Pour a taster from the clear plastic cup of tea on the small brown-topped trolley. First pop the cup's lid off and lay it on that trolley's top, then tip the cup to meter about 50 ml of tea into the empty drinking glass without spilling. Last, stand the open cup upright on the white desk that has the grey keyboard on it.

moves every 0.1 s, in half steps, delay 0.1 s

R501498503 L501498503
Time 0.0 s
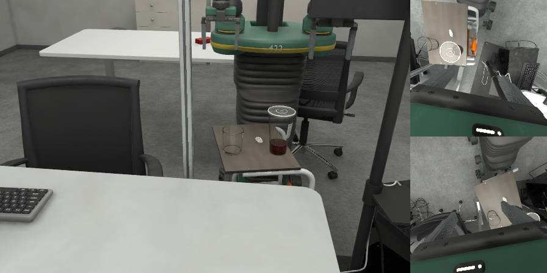C526 R513591624500600500600500495110e525486692 L602586572500600500600500494110e616504648

B499498503
B498491509
B496482518
B494473527
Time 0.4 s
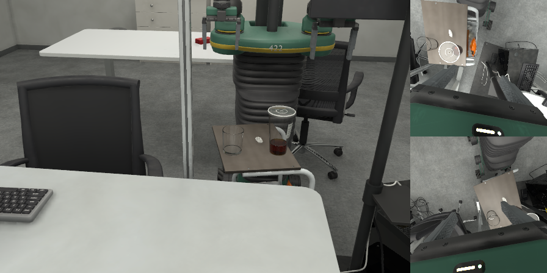C526 R513591624499600501600501497110e523486692 L604586573500600500600501496110e615504649

B492465535
B491458543
B490452550
R496498501 B489446556
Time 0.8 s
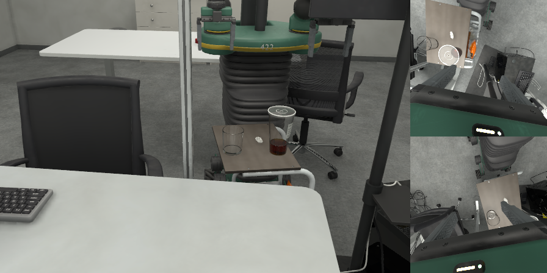C526 R507591621500600501600500508110e512486690 L603586581500600500600500508110e607504657

B488441561
L497496501 B487437565
B487435567
B487434569
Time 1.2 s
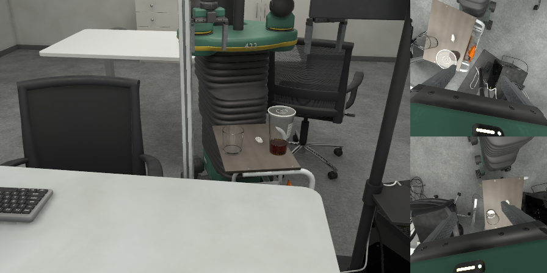C526 R500591615499600501596500527110e492486685 L602586595500600500596500527110e592504670

B487433569
B487434568
B488437565
B489440562
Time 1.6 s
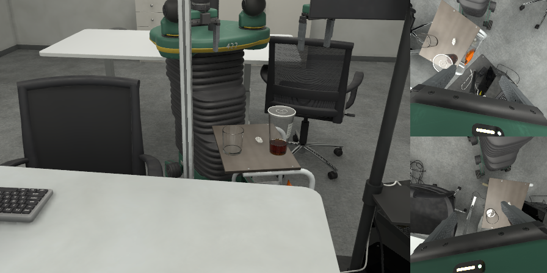C526 R494591608500600500588500547110e471486673 L597585609500600500588500547110e572505680

B489444557
B489450551
B491457545
B492464538
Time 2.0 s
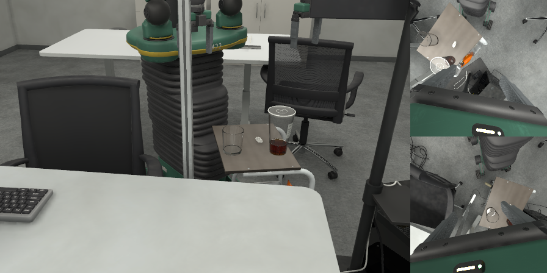C526 R489591600500600501579500561110e456486661 L591585619500600500579500561110e554505685

B494472530
B495480521
B497489512
hold
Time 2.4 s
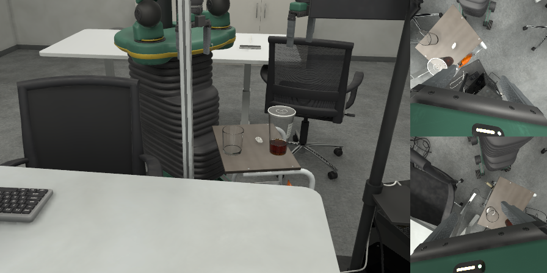C526 R488591596500600501574500568110e449486653 L588586623500600500574500567110e544504687

hold
hold
hold
hold
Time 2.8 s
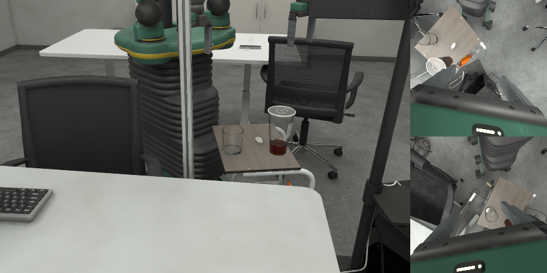C526 R489591597499600500573500568110e448486653 L589586624500600500574500568110e544504687

hold
hold
hold
hold
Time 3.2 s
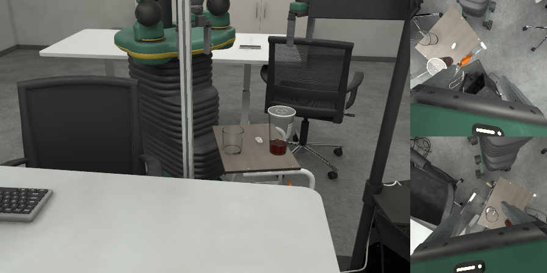C526 R488591596500600500574500568110e448486653 L588586624500600500574500568110e543504687

R504502501503504499500
R509508499507510498500
R517516494512520496500
R529524491517528494500
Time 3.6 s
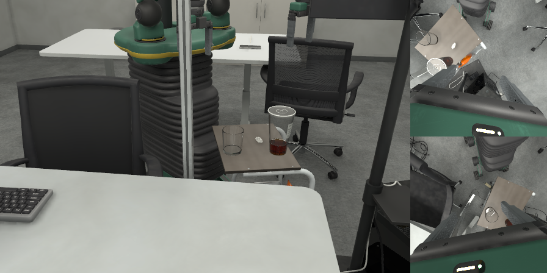C526 R490592596501600504577497564110e450486651 L588585624500600500574500568110e543504687

R539536487524538492500
R547542483529546491500
R552546481531550490500
R554548481532552488500
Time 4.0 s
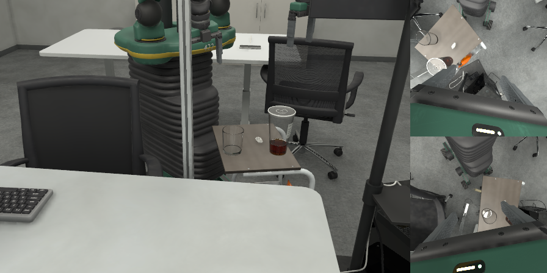C526 R499601593510597521592483536110e459491638 L589586624500600500574500568110e543504687

R556548482532554488500
R556546480532554488500
R557546478532554488500
R558546476532554488500
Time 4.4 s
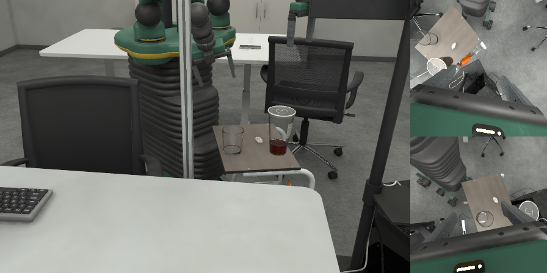C526 R511612588528589537596472493110e466501622 L588586624500600500574500568110e543504687

R558546476532554488500
R558544476533554486500
R558544474533556486500
R557544472532556488500
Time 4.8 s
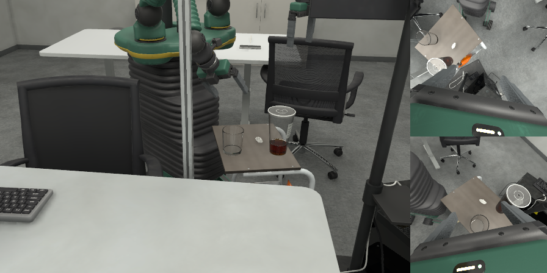C526 R523622582551575542582472450110e469514608 L588586624500600500574500568110e543504687

R557544472532554488500
R557544472532554488500
R553544470531554490500
R551540470529552489500
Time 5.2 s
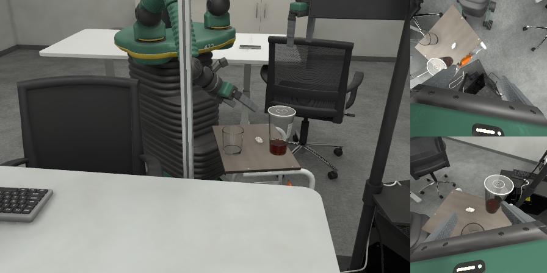C526 R536633576571561535554484417110e468528598 L588586624500600500574500568110e543504687

R543534475525544490500
R533526480520534492500
R524516487514524497500
R515508495507516498500
